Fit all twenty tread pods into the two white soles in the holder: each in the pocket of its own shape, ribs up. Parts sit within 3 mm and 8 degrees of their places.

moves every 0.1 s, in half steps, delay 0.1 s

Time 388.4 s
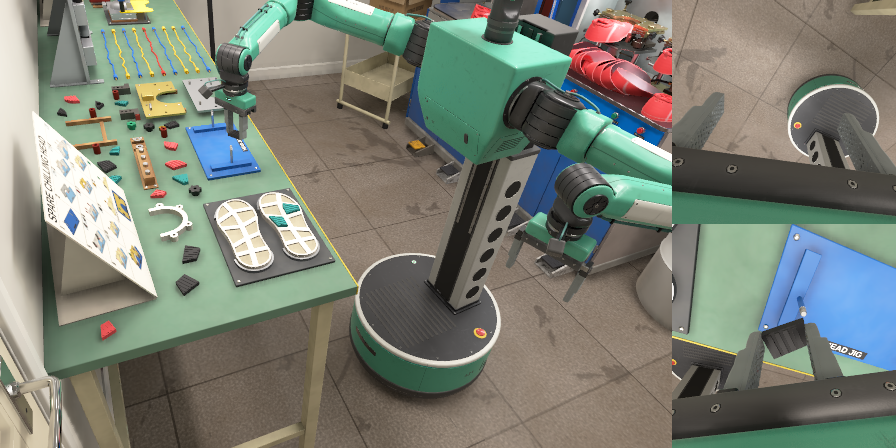C539 R447682557500600501420499560040e481609642 L613667417500600500427500568110e702630434

R562498392498532500500e492492407
R562498392498532500500e497494404
R562498392500532500500e502496398
R562498392500534500500e507498393
R562498392498532500500e513500394
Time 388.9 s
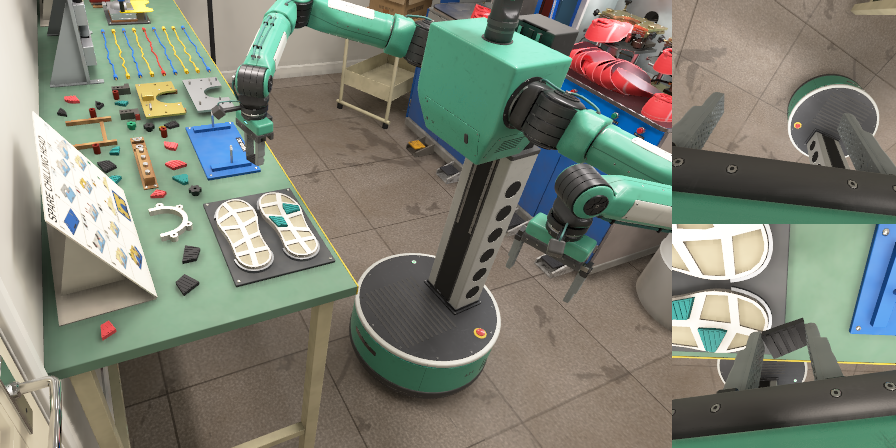C539 R463682527500600501442499581040e479607616 L613667417500600500427500568110e702630434

R562504392498532500500e519504394
R562512394500532500500e526508391
R562536396500532500500
R558560404498530502500
R546576424498522502500
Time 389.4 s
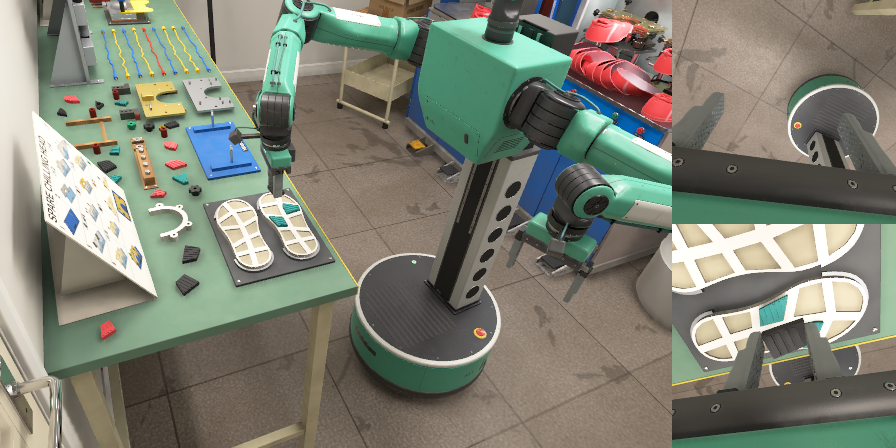C539 R479686497501600502469499595040e484609587 L613667417500600500427500568110e702630434

R531574447498516502500e525550436
R515554475e516534460
R505528493e508518481
R502510502498502500500
hold
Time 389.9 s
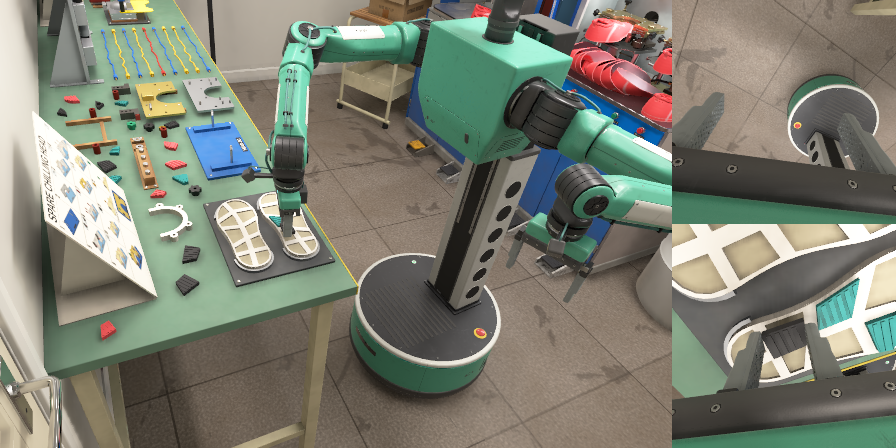C539 R487702484500600501481499598040e489619573 L613667417500600500427500568110e702630434

R500498502500500500500
hold
hold
R501504506500498500500
R503512507
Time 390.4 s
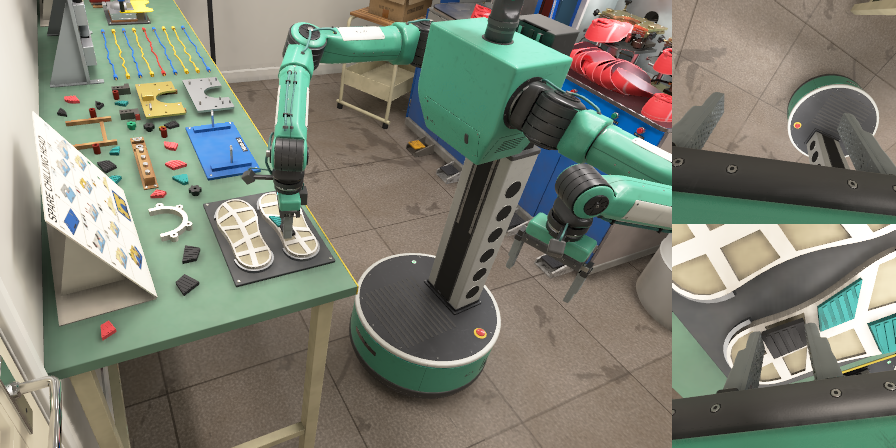C539 R487703484500600501482499598040e489619573 L613667417500600500427500568110e702630434

R503514505500498500500
R501512504
R501510504
R501510504
R502506502
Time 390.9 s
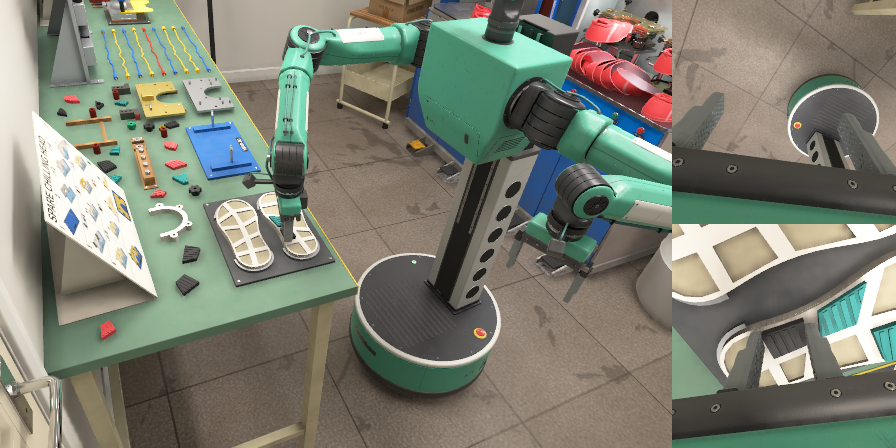C539 R487706484500600501481499598040e489621573 L613667417500600500427500568110e702630434

hold
hold
R500502502500500500510
R500502502500500500505
R502498502
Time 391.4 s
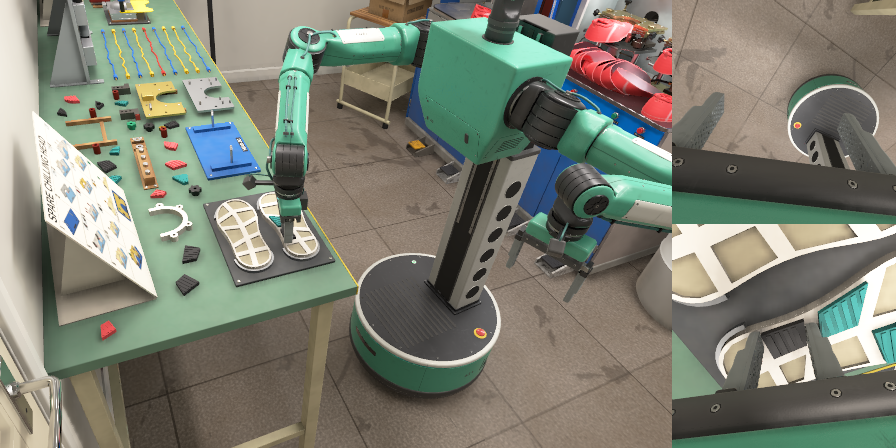C539 R487707484500600501481499598050e489622572 L613667417500600500427500568110e702630434

R501492504
R501482504
R500460502
R502440502e502468502
R502428502e502462502
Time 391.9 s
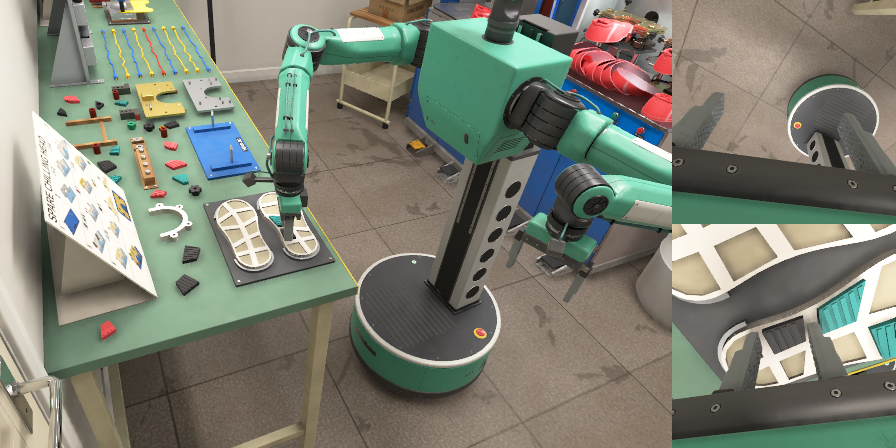C539 R487703485500600501481499598045e489620573 L613667417500600500427500568110e702630434

R502424502e503460505
R500426502e504466503
R501434504e504470503
R502452502e504480503
R502472502e504488501
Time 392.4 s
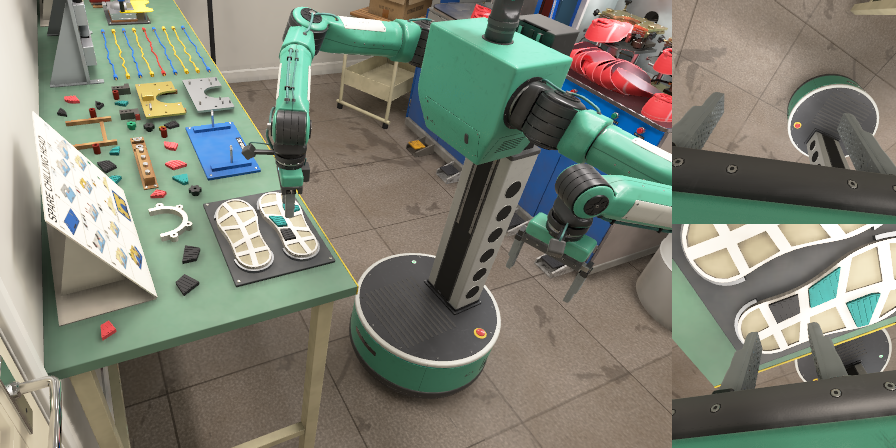C539 R487685484500600501481499598045e489609575 L613667417500600500427500568110e702630434

R502490502e503500496
Re503500496
hold
hold
hold
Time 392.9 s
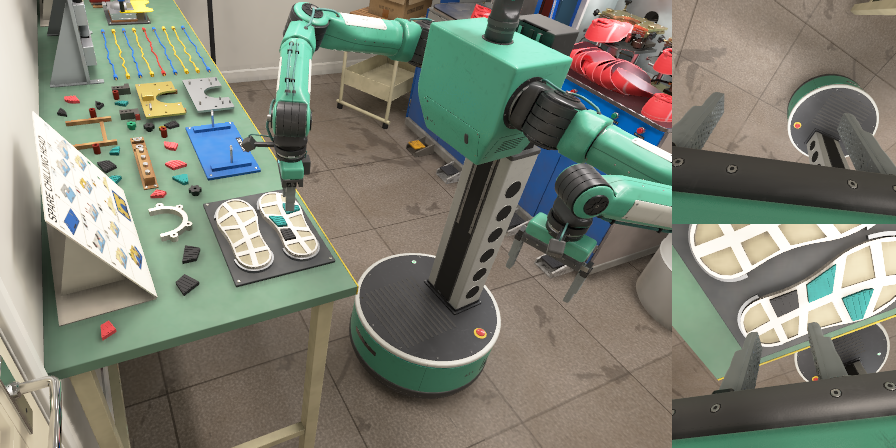C539 R487681484500600501481499598045e489607575 L613667417500600500427500568110e702630434

hold
R499498504
R499498506
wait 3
B500498503
B501491510
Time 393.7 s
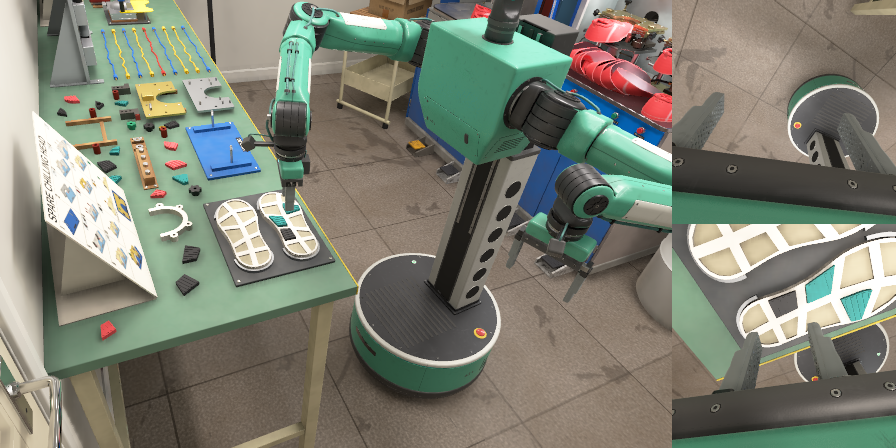C539 R487681485500600501481499598045e489607576 L613667417500600500427500568110e702630434

B503482521
B505472533
B507463544
B509455554
B511449562
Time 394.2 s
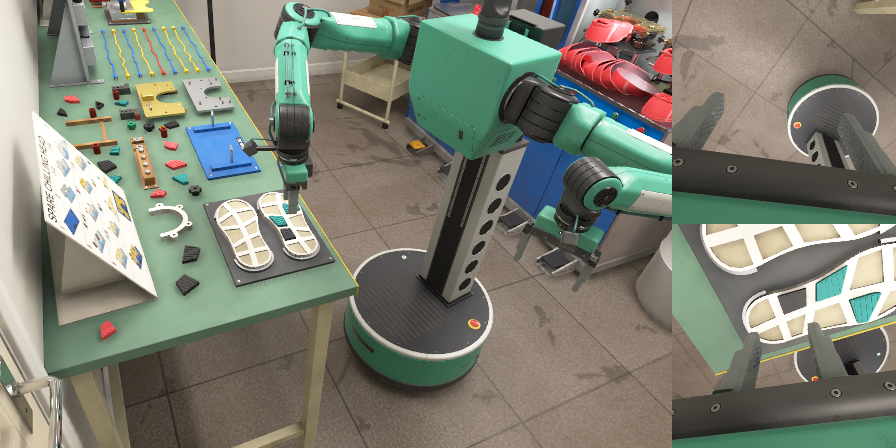C539 R489681481500600501471499596045e482607572 L621667426500600500421500561110e707630451

B512444568
B513440574
B514436578
B514434579
B514435579
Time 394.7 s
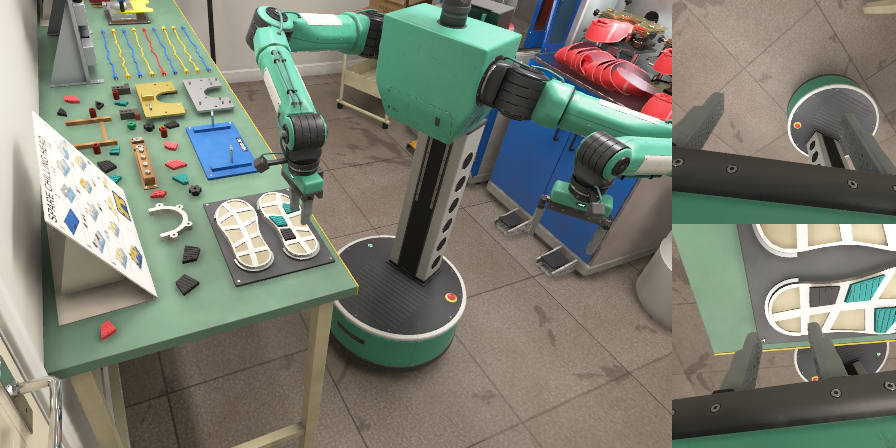C539 R495681472499600501448499585045e466607558 L637667452500600500408500539110e714630499

B514437577
B513439573
B512444568
B510450561
B509457553
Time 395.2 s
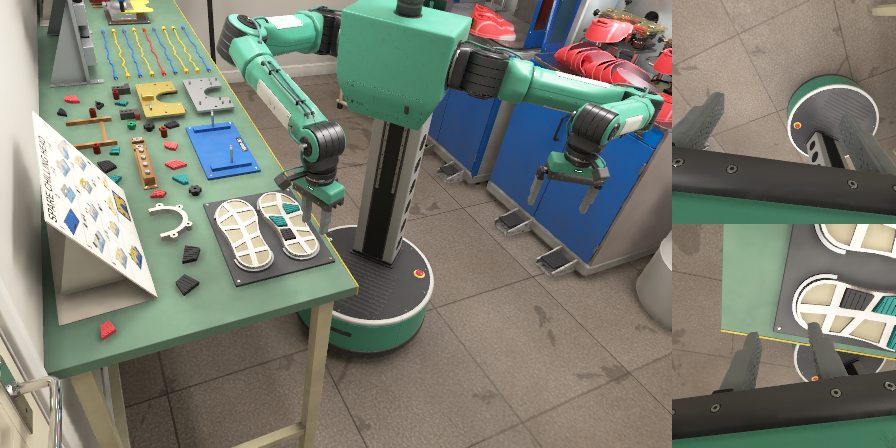C539 R504681464499600501426499568045e452607539 L646667484500600500401500512110e707630551

B507464543
B505473532
B503483521
B501493510
hold
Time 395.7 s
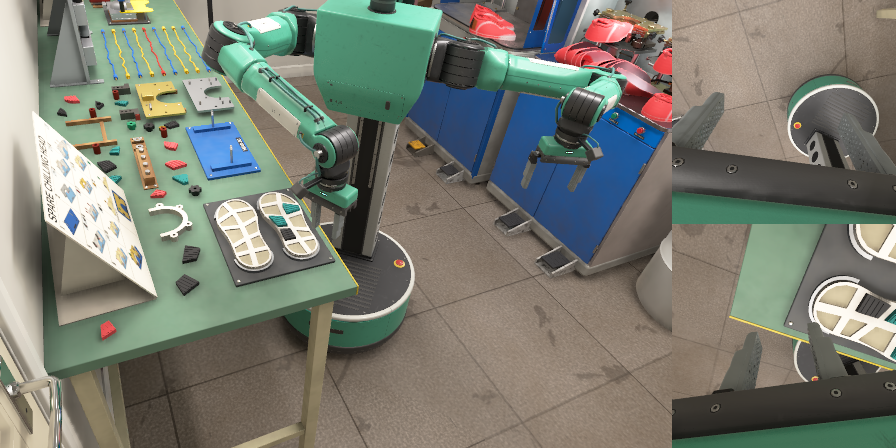C539 R509681461499600501417499556045e448607527 L647667501500600500400500497110e698630577

hold
hold
R495498503500500498500
hold
hold
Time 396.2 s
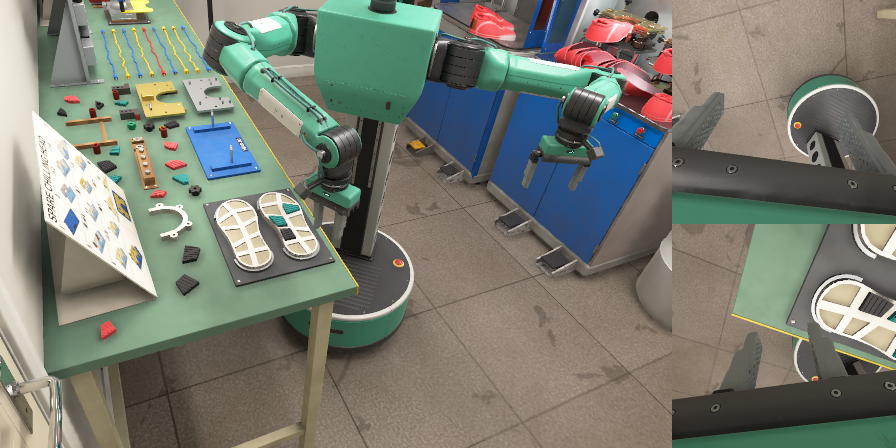C539 R510681461499600501417499556045e447607527 L647667502500600500400500497110e698630577

hold
R492498500500496500513
R480498498500490500500
R451498492500478500500
R424498485500464500500
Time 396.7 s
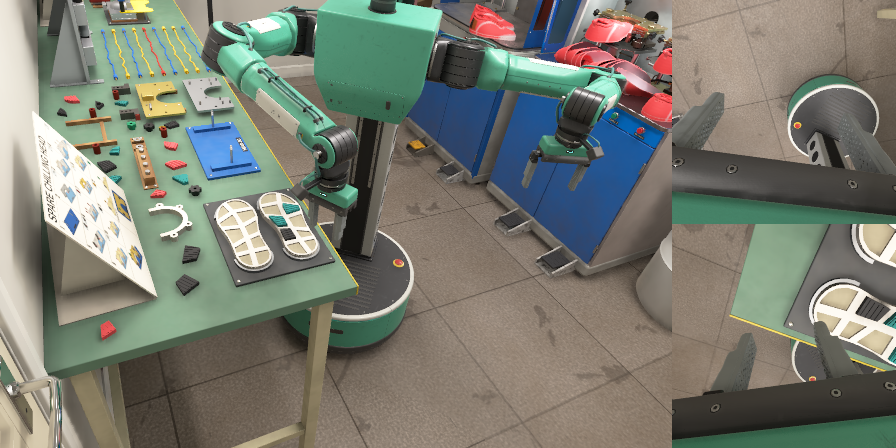C539 R508681460500600501415499553058e446608527 L647667502500600500400500497110e698630577

R398498478498452498500e452512515
R385498473498442498500e449516518
R377498471498440500500e454518517
R377500471500438502500e464516515
R375508471500438502500
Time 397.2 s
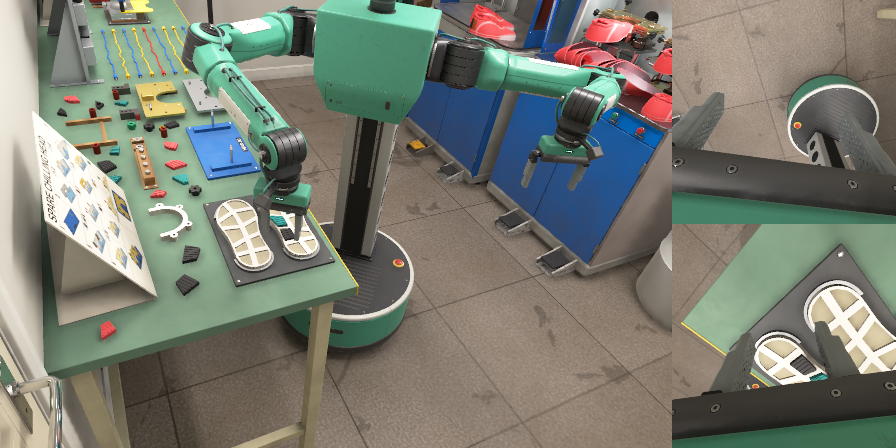C539 R482681454500600501401500510058e433611532 L647667502500600500400500497110e698630577

R377524471500438500500
R377550471498440500500
R379574474498440500500e492556498
R393584476498446502500e506558491
R412578480498456502500e516556489
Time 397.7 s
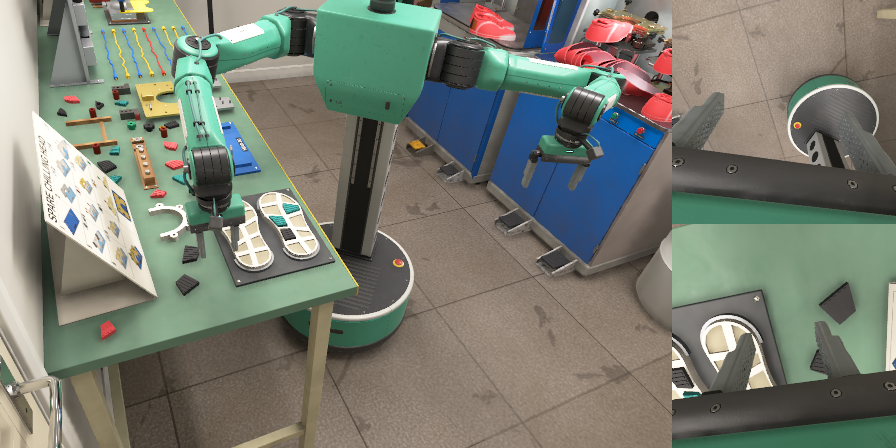C539 R449691446501600501411501455058e426621535 L647667502500600500400500497110e698630577

R444554487498470502500
R471526494498484502500
R490508500
hold
R500498502500500500500
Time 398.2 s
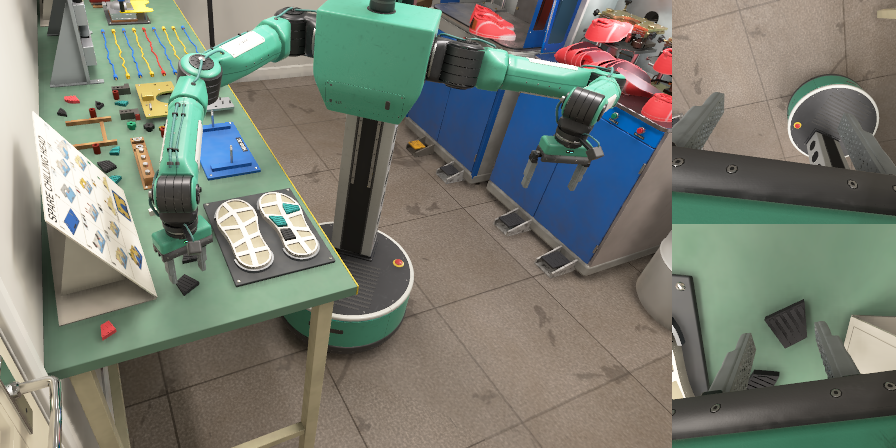C539 R436704443500600500424500435058e428630534 L647667502500600500400500497110e698631577

R500498502
hold
hold
hold
R500512500500506500500
R500526498500510500500
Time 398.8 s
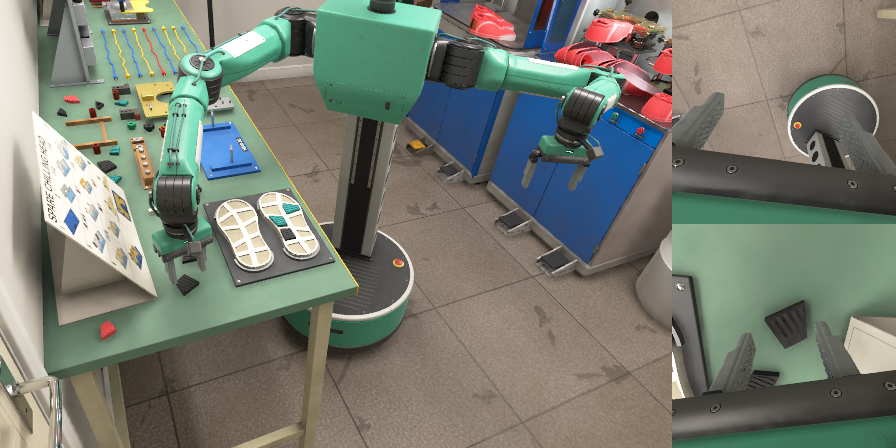C539 R436704442500600501424500435058e428630534 L647667502500600500400500497110e698631577

R500532500500508500500
R498526502
R499518504
R499508504
hold
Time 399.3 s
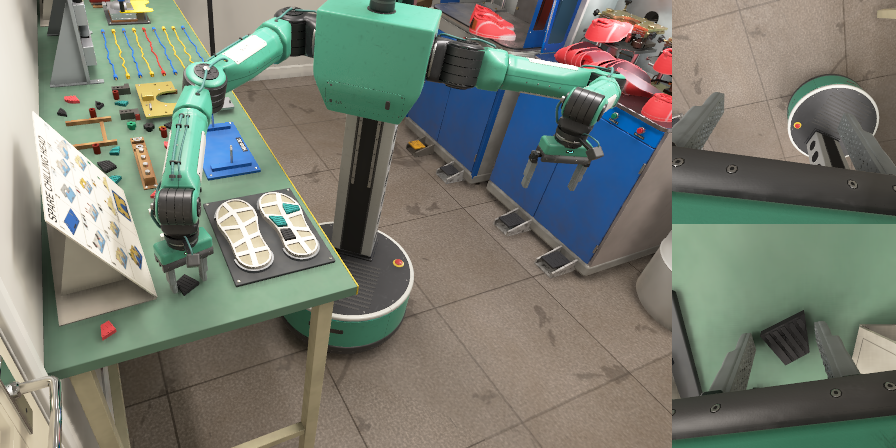C539 R436711442500600501421501439058e431635532 L647667502500600500400500497110e698631577

hold
R500498502500500500473
hold
hold
hold
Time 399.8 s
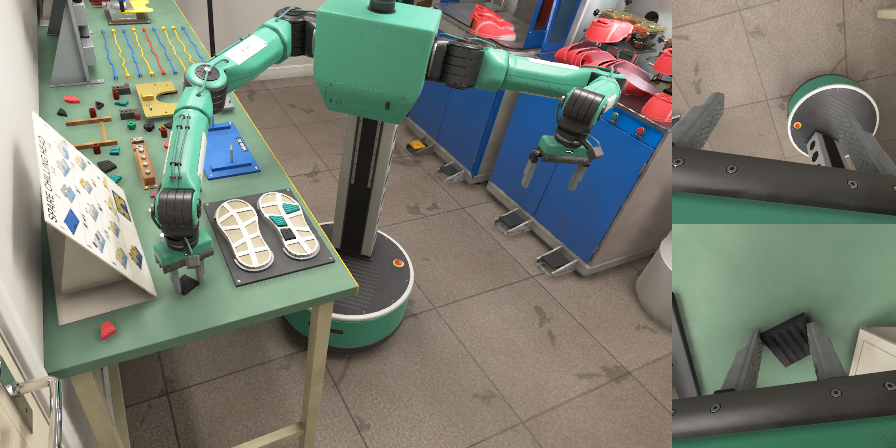C539 R436712442500600501421500439043e431635532 L647667502500600500400500497110e698631577

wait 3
R499490504
R499478504
R500456508
R505440515498496500500
R518444534500486500500e461456521
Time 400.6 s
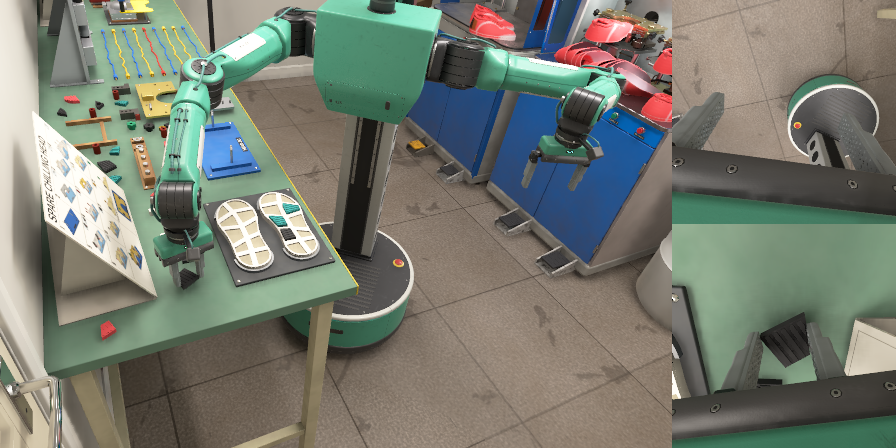C539 R436705442500600501421500439043e429632533 L647667502500600500400500497110e698631577

R531460559500478500500e447458530
R546478585500470500500e434466546
R557492603500462498500e433476552
R563500613502458498500e443482548
R565500613502456498500e455484542
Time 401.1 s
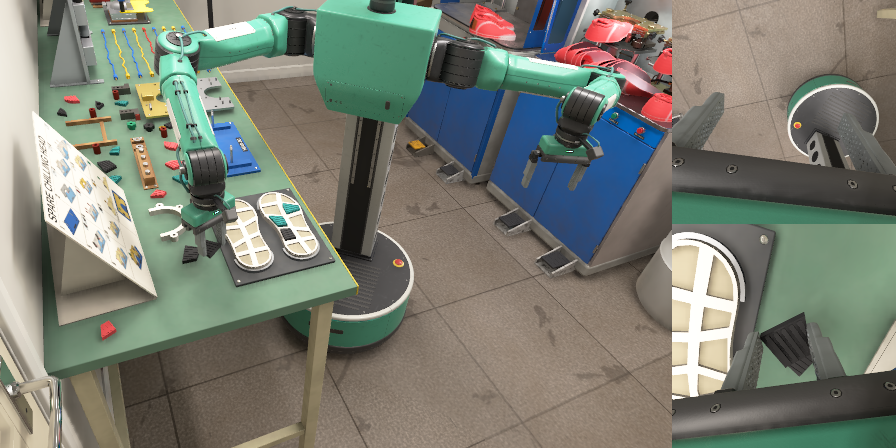C539 R448698462499600499439499420043e413622544 L647667502500600500400500497110e698630577

R565500613502456498500e462490537
R565500613502458500500e469490533
R565500613502458500500e476490526
R563502613502456498500e482494521
R560500606502458498500e484496517
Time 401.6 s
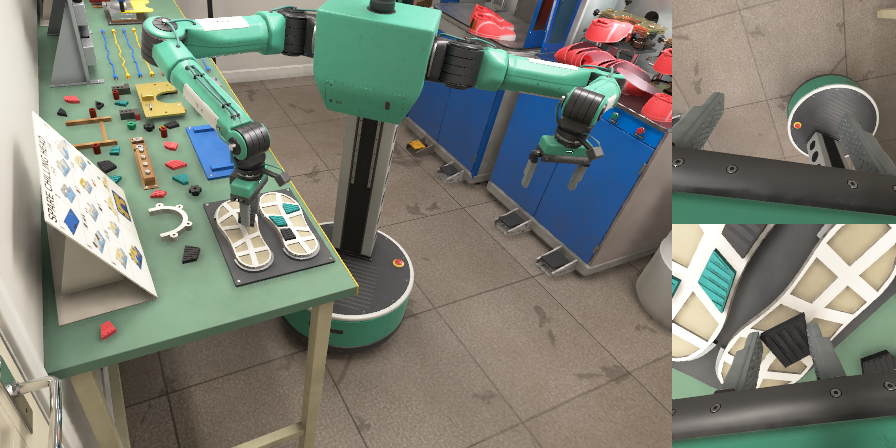C539 R465698491499600500475499403043e403618554 L647667502500600500400500497110e698631577

R556502597502464498500e495500507
R541510571502474500500e498504502
R525518546500482500500e500510498
R512520523e505510493
R502514509
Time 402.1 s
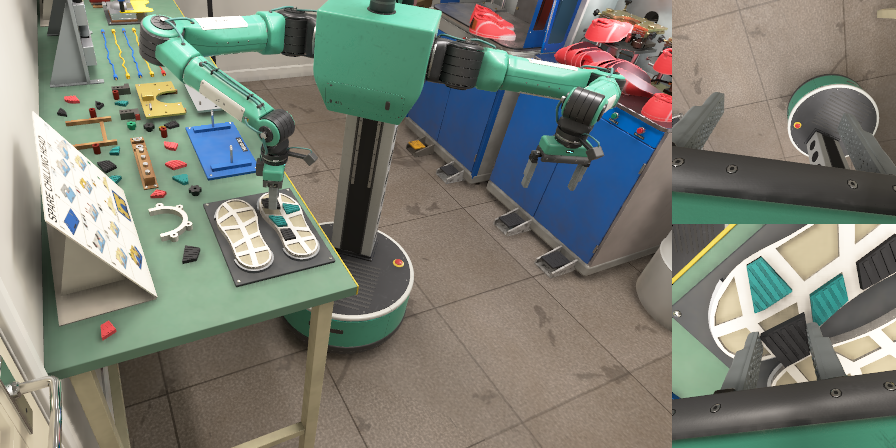C539 R477701510499600500500500400043e401618557 L647667502500600500400500497110e698631577

R499506504
hold
R500498502
hold
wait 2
R497504504500498500500
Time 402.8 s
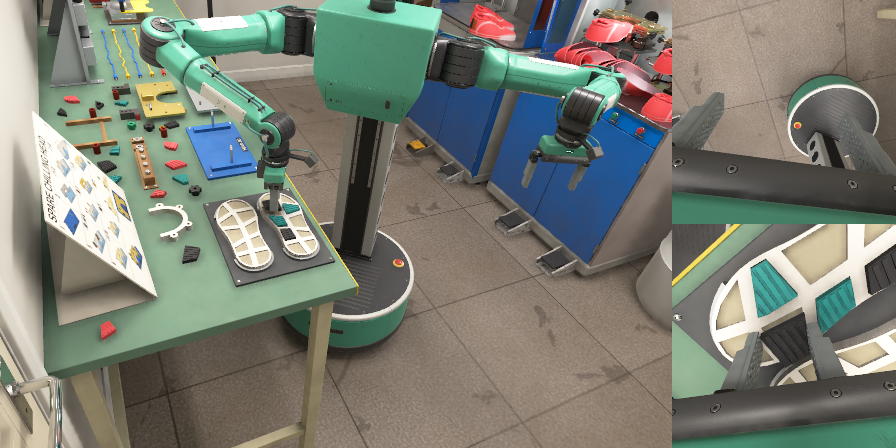C539 R477702510500600500500500400043e401618556 L647667502500600500400500497110e698630577

R497510504
R499514504
R500512502
R498512502
R498510502
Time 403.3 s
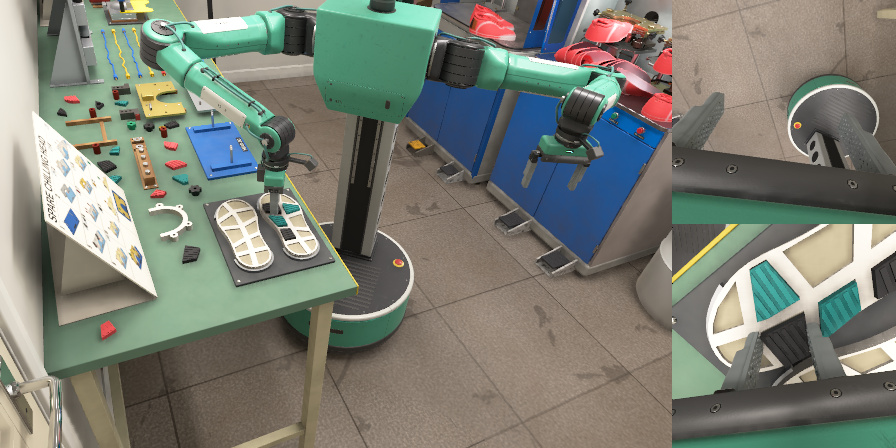C539 R477705511500600500501500400043e401620556 L647667502500600500400500497110e698630577

hold
hold
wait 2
R499502504498500500510
R499502504498500500505
R498500502500500500500
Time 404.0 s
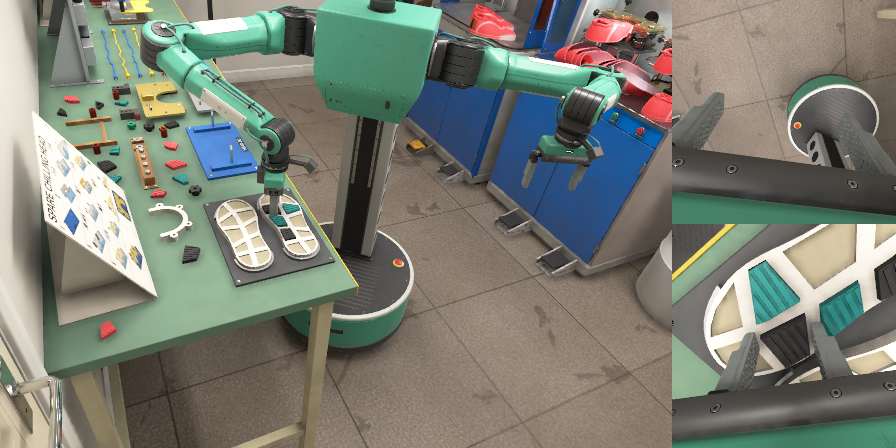C539 R477707511500600500501500400053e401621556 L647667502500600500400500497110e698630577

hold
R500494502
R499486504
R497464504
R493436505500498500500
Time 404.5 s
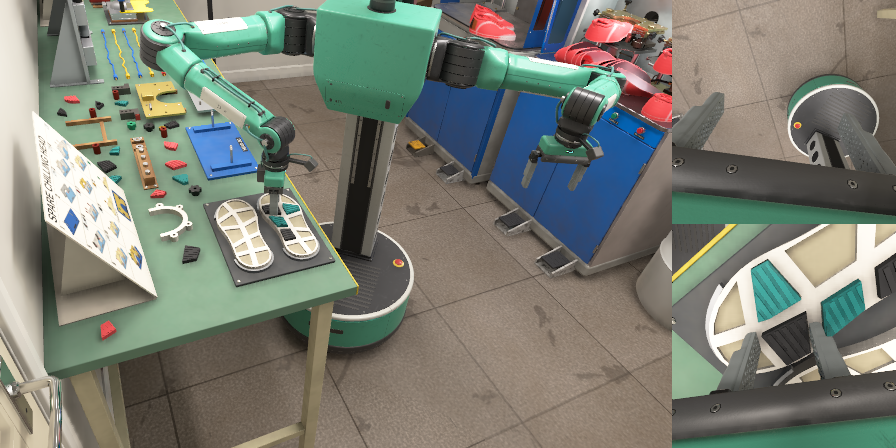C539 R477705511500600500501500400048e401620556 L647667502500600500400500497110e698630577

R477416512500494500500
R450410525500490500500e464456556
R419424539500486500507e446464587
R396454551500480500500e438486608
R383478556500478500500e437504622
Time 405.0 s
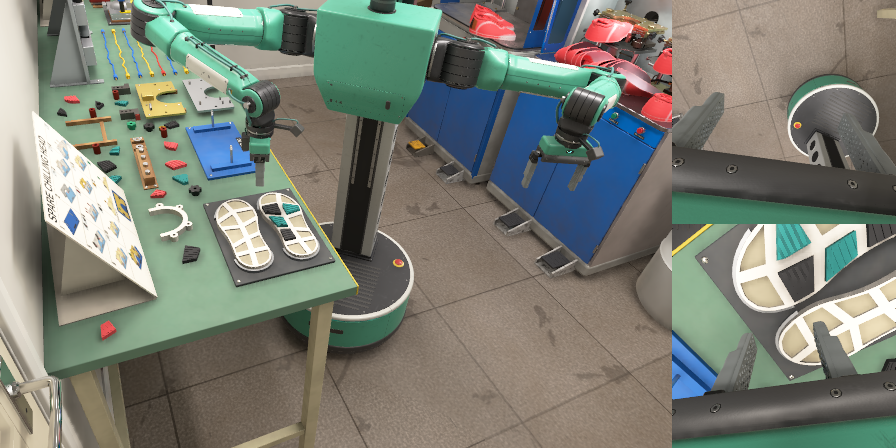C539 R464685517499600499510499401055e393611569 L647667502500600500400500497110e698630577

R381492556502478500500e445516624
R379498555502478500500e454522625
R381500556502476500500e465526624
R380500558500476500500e475528625
R381502556500476500500e484530619
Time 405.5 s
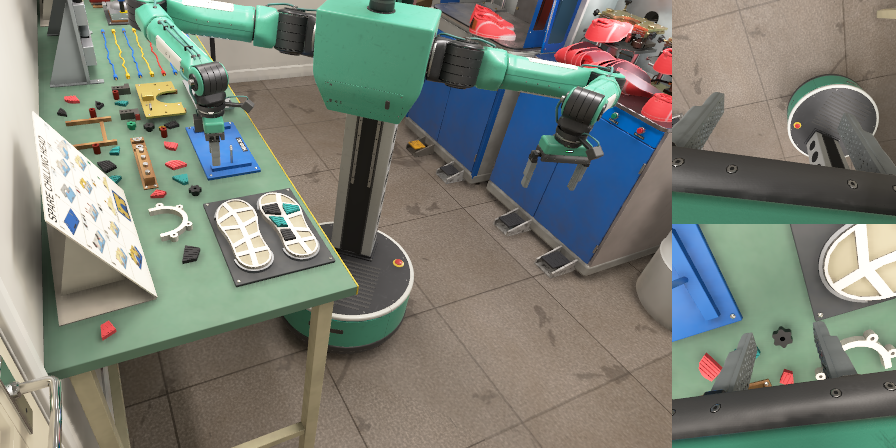C539 R432683531500600500531500405055e380615603 L647667502500600500400500497110e698630577

R390502551500480502500e494526601
R410506543502484502500
R439524529502488500500
R469550514
R487570505500498502500
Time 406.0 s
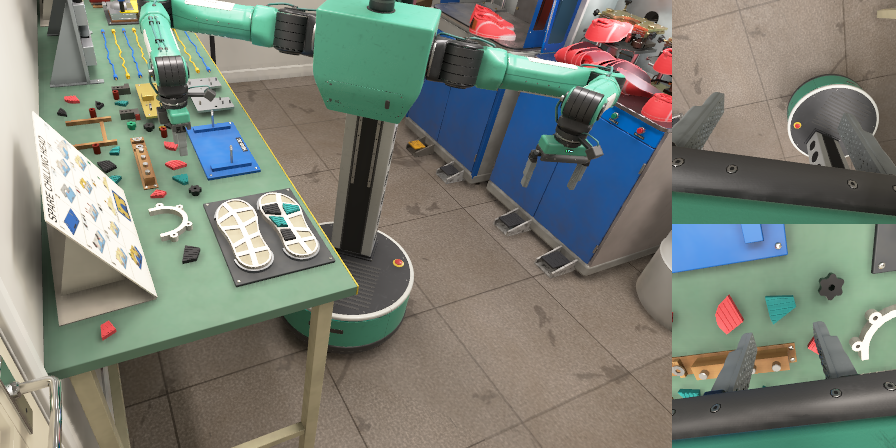C539 R409687542501600501546500411055e378622628 L647667502500600500400500497110e698630577

R495580503
R500570502
R502544502
R502520502
hold
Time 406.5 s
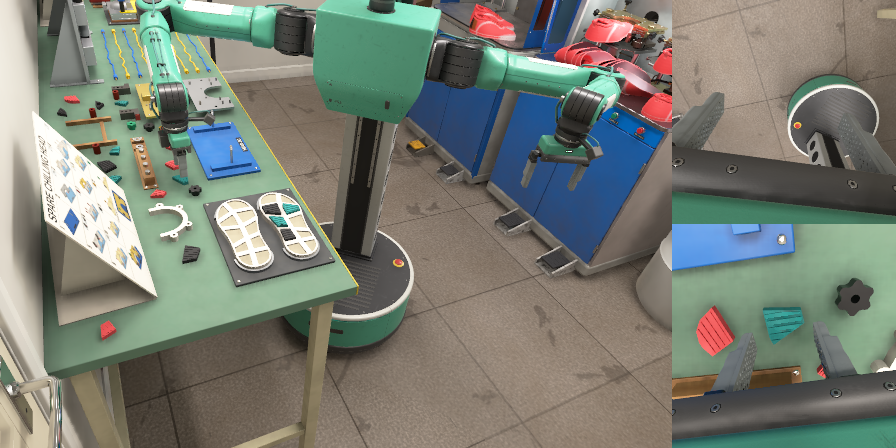C539 R408703542500600501546501411055e378625627 L647667502500600500400500497110e698630577

hold
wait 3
R502498500
hold
hold
hold
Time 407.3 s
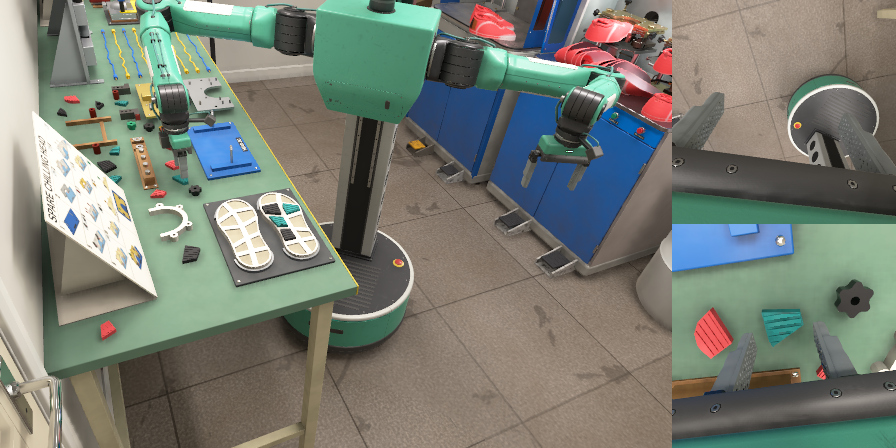C539 R409704542500600500546500411055e378625626 L647667502500600500400500497110e698630577

R500514500
R498528500
R498532502500502500500
R500526502
R502518502
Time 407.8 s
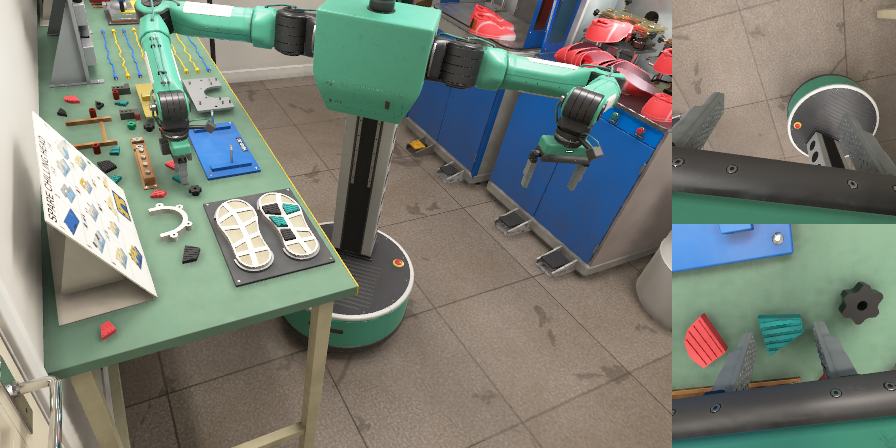C539 R408709542500600501545501411055e378625625 L647667502500600500400500497110e698630577

R502510500
hold
hold
R500498502500500500473
hold
